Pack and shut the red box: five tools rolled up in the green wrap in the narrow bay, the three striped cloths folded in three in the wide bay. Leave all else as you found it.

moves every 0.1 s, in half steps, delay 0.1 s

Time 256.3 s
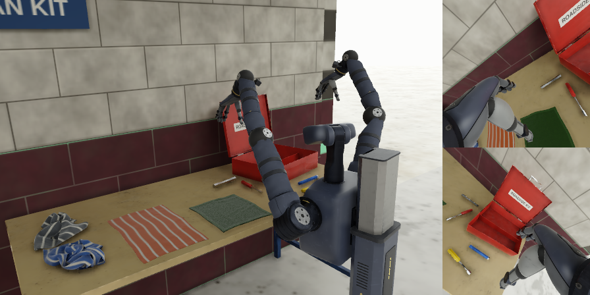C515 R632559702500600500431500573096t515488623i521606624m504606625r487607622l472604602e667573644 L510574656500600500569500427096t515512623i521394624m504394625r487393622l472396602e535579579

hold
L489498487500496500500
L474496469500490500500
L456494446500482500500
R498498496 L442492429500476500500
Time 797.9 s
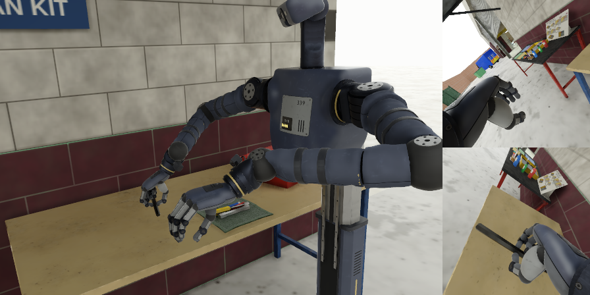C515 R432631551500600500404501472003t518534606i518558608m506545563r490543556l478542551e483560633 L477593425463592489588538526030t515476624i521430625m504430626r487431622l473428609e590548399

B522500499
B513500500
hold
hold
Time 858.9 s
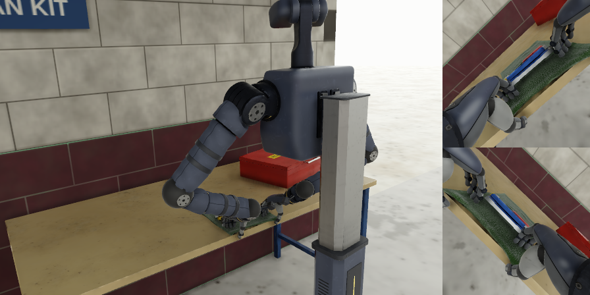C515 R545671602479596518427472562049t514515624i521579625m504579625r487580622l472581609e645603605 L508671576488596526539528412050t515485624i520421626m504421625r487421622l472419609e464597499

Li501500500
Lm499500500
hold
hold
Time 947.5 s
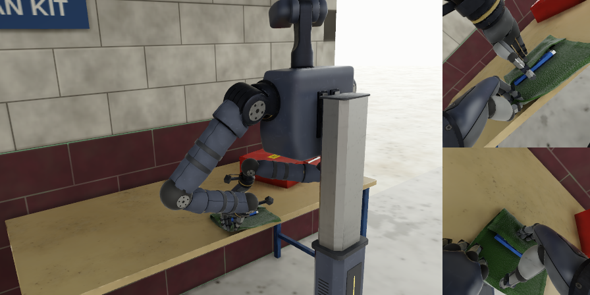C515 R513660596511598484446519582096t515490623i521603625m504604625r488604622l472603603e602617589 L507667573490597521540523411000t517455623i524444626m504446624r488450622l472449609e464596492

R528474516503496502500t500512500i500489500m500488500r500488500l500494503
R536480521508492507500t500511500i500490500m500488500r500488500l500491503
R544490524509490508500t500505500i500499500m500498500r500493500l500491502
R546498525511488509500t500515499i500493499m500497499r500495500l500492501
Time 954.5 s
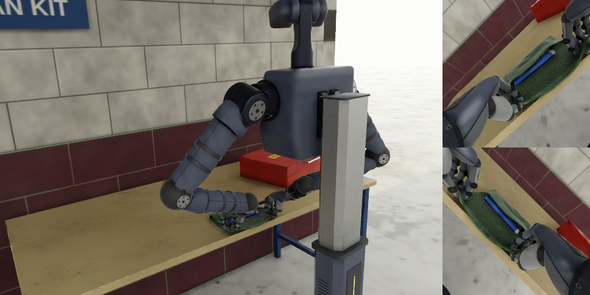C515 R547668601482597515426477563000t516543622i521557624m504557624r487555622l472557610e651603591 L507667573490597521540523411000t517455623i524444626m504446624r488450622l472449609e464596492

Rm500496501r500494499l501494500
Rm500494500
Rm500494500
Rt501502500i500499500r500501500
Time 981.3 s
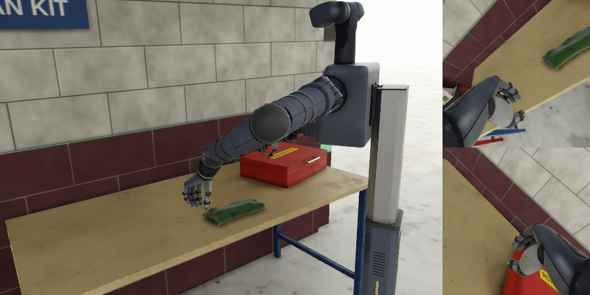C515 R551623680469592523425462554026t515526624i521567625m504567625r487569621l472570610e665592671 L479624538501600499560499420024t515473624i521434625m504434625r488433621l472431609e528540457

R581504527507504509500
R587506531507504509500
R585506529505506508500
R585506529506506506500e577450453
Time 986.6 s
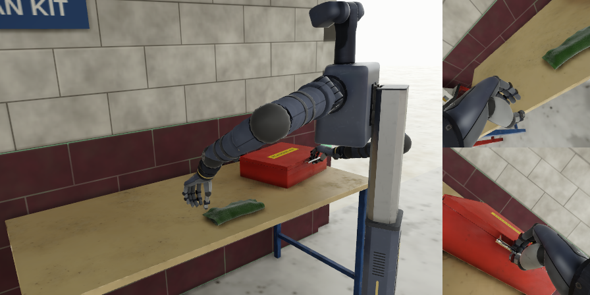C515 R619645717453576544444435552003t515538625i521555626m504556625r487557622l473554610e684598616 L479624538501600499560499420024t515473624i521434625m504434625r488433621l472431609e528539457

Rt502516494i499487496m500493498
Rt502518492i499487495r500496498
Rt502518493i499487495m500495498
Rl501499500
hold
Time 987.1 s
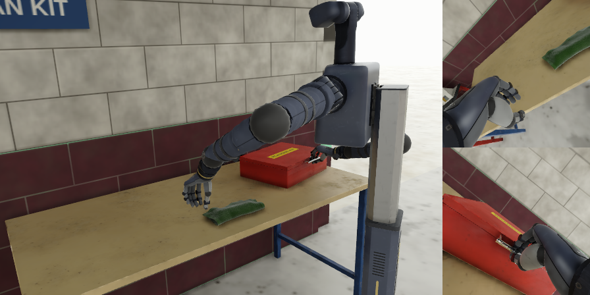C515 R619646717453576544444435552000t515539624i522553626m503552625r487555621l473553609e684599616 L479624538501600499560499420024t515473624i521434625m504434625r488433621l472431609e528539457

Rm501496498
hold
R501494498
R500488500498500499500
R500478500497500498500
R500466500
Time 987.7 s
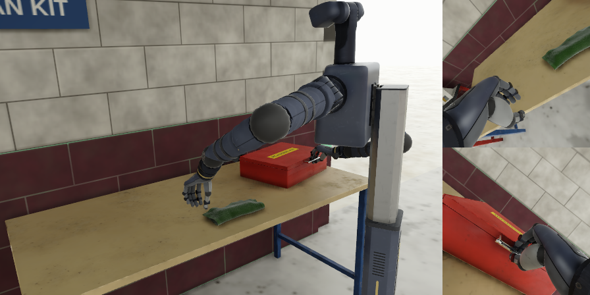C515 R619645717454577544444437553000t515539624i522552626m504552625r487555621l473553609e685598617 L479624538501600499560499420024t515473624i521434625m504434625r488433621l472431609e528539457

R499458502497500498500
R498452503496500495500
R498446503496500495500
R494442506496500495500
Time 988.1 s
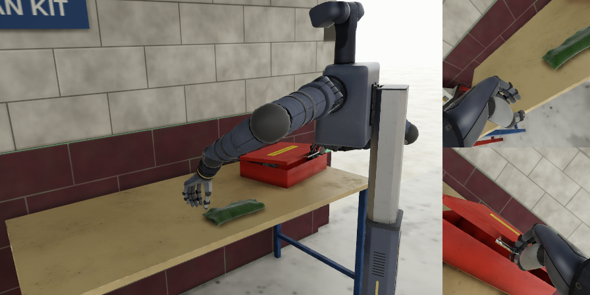C515 R618636718456580541442440554000t515539624i522552626m504551625r487555621l473553609e694590622 L479624538501600499560499420024t515473624i521434625m504434625r488433621l472431609e528539457

R493436508496500495500
R493434508496500495500
R493448508495500497500
R495464504497500498500
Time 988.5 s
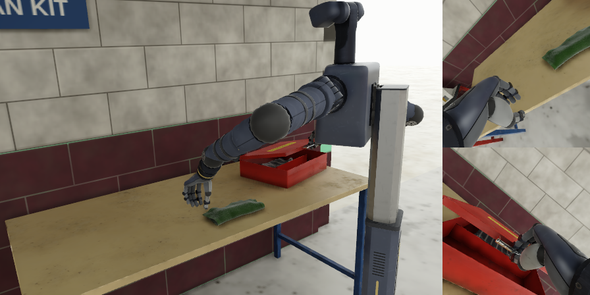C515 R616624720459583538439444556000t515539624i522552626m504551625r487555621l473553609e704572635 L479624538501600499560499420024t515473624i521434625m504434625r488433621l472431609e528539457

R496472502
R496476502498502499500t502519492i498489496m500498499r500499500l500499499e504478516
R498478503e503486511
R498478503499500497500e501492505
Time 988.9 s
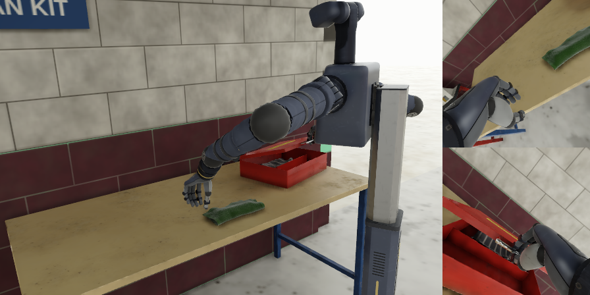C515 R615619721460584537439446558000t515539624i521552626m504551625r487555621l473553609e707564642 L479624538501600499560499420024t515473624i521434625m504434625r488433621l472431609e528539457

R498476503e500498500
R494470506498500499500i499488495r501497499e498498503
R493466508498500499500e500496504
R491464507498500499500e498496508
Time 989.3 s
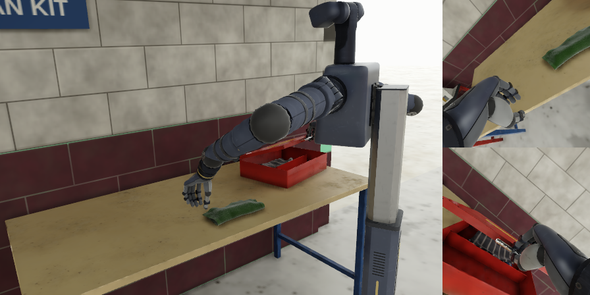C515 R614614722462585536438447558000t515539624i521552626m504551625r488555621l473553609e707563643 L479624538501600499560499420024t515473624i521434625m504434625r488433621l472431609e528540457

R488458509498500499500e497494512
R483448513498500499500e499490518
R481444517498500499500e494490526
R480444518498500499500e492496525
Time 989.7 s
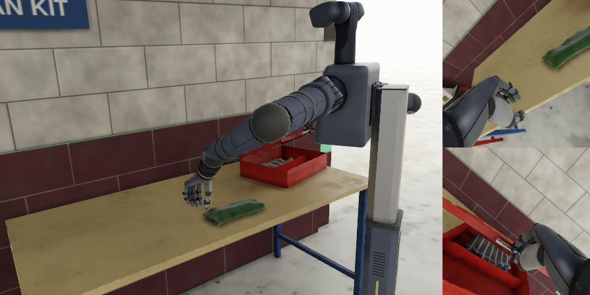C515 R611605725463586535437449559000t515539624i521552626m504551625r488555621l473553609e706561646 L479624538501600499560499420024t515473624i521434625m504434625r488433621l472431609e528540457

R477444519e487506525
R476446521498502499500e485516526
R476448521e476526528
R475448522498500499500e474530529
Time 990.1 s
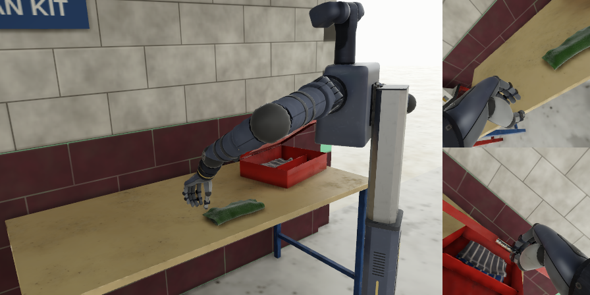C515 R606594730464587533437451560000t515539624i521552626m504551625r488554621l473553609e704562651 L479624538501600499560499420024t515473624i521434625m504434625r488433621l472431609e528540457

R474450524e469532533
R472452523e465534535
R472452523e468518539
R470454527502500501500
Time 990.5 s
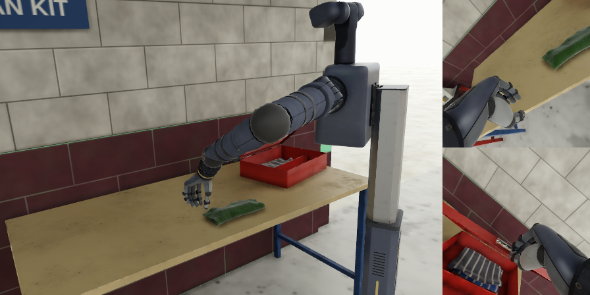C515 R600585735465588533436452560000t515539623i521552626m504551625r488554621l472554609e698569659 L479624538501600499560499420024t515473624i521434625m504434625r488433621l472431609e528540457

R469454526503500502500
R469456526
R468458527
R468458527502502504500
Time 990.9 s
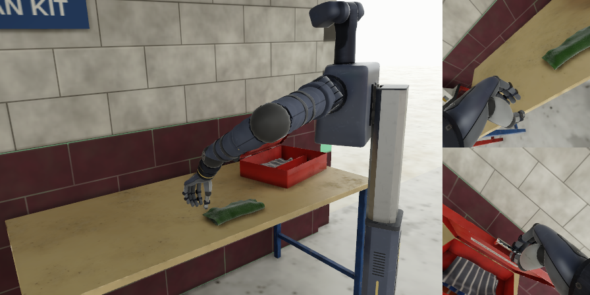C515 R593576742464587533436451559000t515540623i521552626m504550624r488554621l472554609e692567668 L479624538501600499560499420024t515473624i521434625m504434625r488433621l472431609e528539457

R467460529
R464462530
R464464530
R464466530503500502500
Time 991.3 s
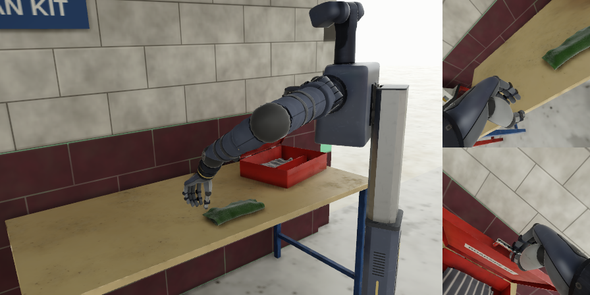C515 R585569749463586534437450559000t515540623i521551626m504550624r488554621l472554609e686561678 L479624538501600499560499420024t515473624i521434625m504434625r488433621l472431609e528539457

R463466531t501517493m500501500l502498499
R463468531
R460470532501502503500
R460472532i499490496m500497498l501499500
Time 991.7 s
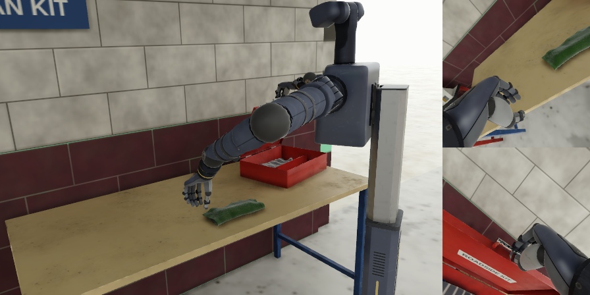C515 R577564757463586535437449559000t515540623i521551626m504551624r488553621l473554609e680552687 L479624538501600499560499420024t515473624i521434625m504434625r488433621l472431609e528539457

R460474532502500504500
R459476534
R459478534
R459480534502500501500
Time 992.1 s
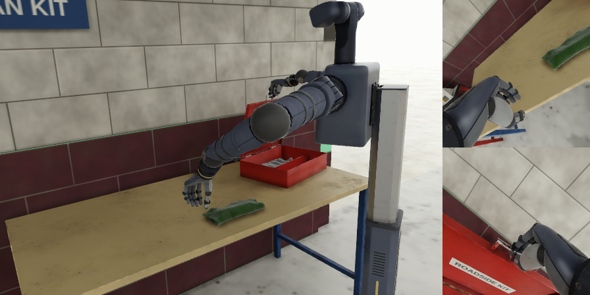C515 R568560766461585536438447558000t515540623i521551625m504550623r488553621l473554609e672540694 L479624538501600499560499420024t515473624i521434625m504434625r488433621l472431609e528539457

R457482533503500502500
R457484533e447450519
R456486534
R456488534501500503500t503518493m500499500l500498499
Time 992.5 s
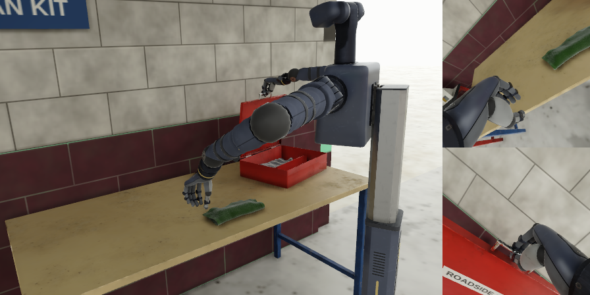C515 R559558774461584537438446558000t514540623i521551625m504550623r488553621l473554609e662527698 L479624538501600499560499420024t515473624i521434625m504434625r488433621l472431609e528539457

R456490534
R456494534503502502500
R460496532
R464496530502500501500m500498499
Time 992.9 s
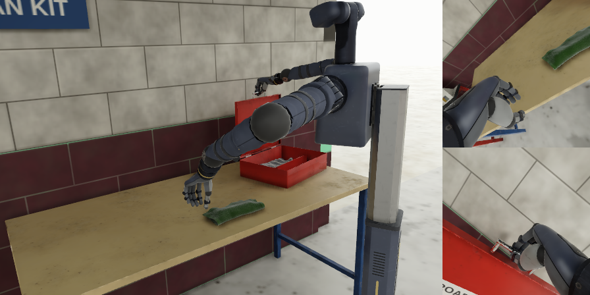C515 R550558782460583538439445557000t514540623i521550625m504549624r488552621l472554609e648518701 L479624538500600499560499420024t515473624i521434625m504434625r488433621l472431609e528540457

R468496527502500501500i499492497
R470496524t504518493
R475498518l501499500
R482498515e472518504
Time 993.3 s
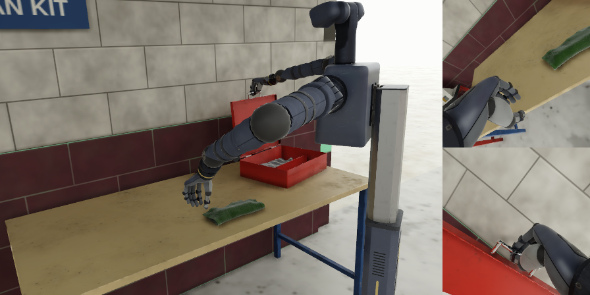C515 R543558789459583538440444557000t514539623i520550625m504549623r488552621l472554609e636518703 L479624538501600499560499420024t515473624i521434625m504434625r488433621l472431609e528540457

R485498510502500501500e473506503
R488496505e477494500
Rl500498499e487492499
R497494498
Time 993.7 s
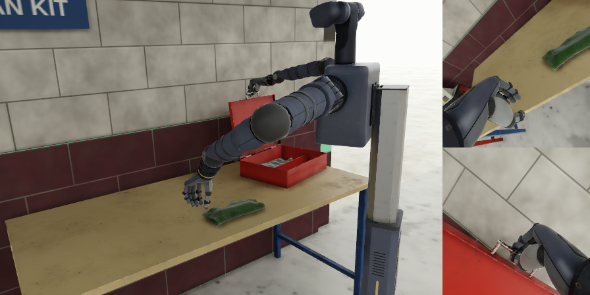C515 R541559791459582539440443556000t514539623i520550625m504548623r488552621l472554609e631520703 L479624538501600499560499420024t515473624i521434625m504434625r488433621l472431609e528540457

R499494497
Rl501499500
R498498499t503515495i500494498
R496500500t501506498i500498499m500499500l500499500e491496499
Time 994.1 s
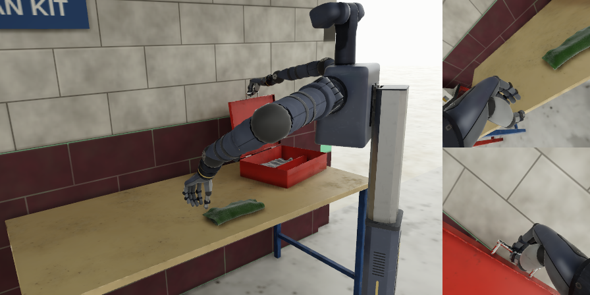C515 R540559791459582539440443556000t514539623i520550625m504548623r488552621l472554609e630520703 L479624538500600499560499420024t515473624i521434625m504434625r488433621l472431609e528540457

R496502500t500499500i500501500m500501500r500501500l499500500e487490499
R497502501t500498500i500502500m500502500r500502500l500502500e491494499
Rt501498500i500504500m500504500r500504500l500504500
Rt501498499i500505500m500505500r500505500l500505500
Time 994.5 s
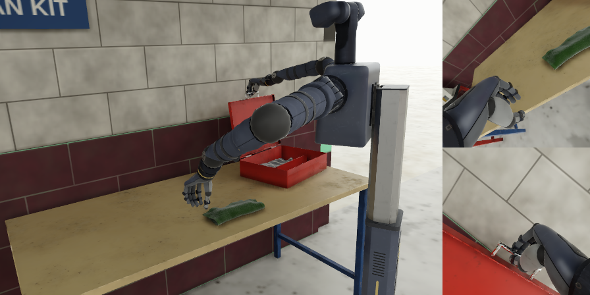C515 R539559791458582539440443556001t513535624i521551625m504550623r488554621l472555609e628520703 L479624538501600499560499420024t515473624i521434625m504434625r488433621l472431609e528539457

Rt501490500i500512500m500514501r500509500l499511500
R506504501t501487500i500514500m500515502r500509501l500508500
Rt501493500r499509501l500508500
Rt500499501m500505501l501506500
